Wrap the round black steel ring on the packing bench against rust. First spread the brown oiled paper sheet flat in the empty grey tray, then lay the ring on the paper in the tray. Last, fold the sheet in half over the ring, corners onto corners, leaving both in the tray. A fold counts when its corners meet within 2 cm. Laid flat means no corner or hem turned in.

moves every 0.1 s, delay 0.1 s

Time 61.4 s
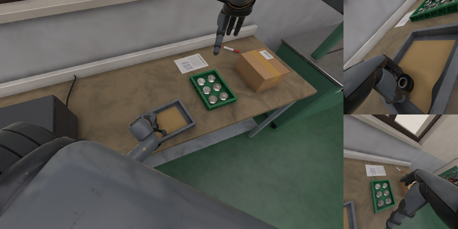C559 R541571360501600500541500591096t517487622i529606623m506607625r482607621e596534277 L474678334500600500499500400038t516487624i526429625m506434625r486437621e428615235

L502486501i499507498
L506487503
L507493505t502486498i499508498
L506503505t502483498i499509498m500506498
L504510503t502482498i499510498m500507498
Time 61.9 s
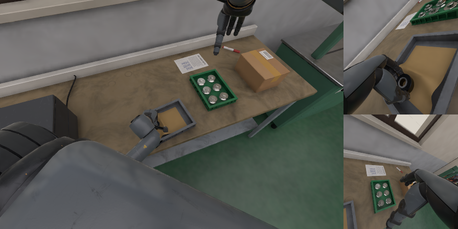C559 R541571360501600500541500591096t517487622i529606623m506607625r482607621e596534277 L476673336500600500499500400038t516487623i526429625m506434625r486437621e429616236

L502512501
L500508500m500507497
L500503499
hold
hold
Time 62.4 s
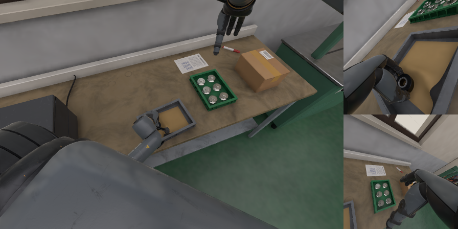C559 R541571360501600500541500591096t517487622i529606623m506607625r482607621e596534277 L477678336500600500499500400038t517486624i526429625m506434625r486437621e430616237

hold
hold
hold
L500500500
hold
L500500500
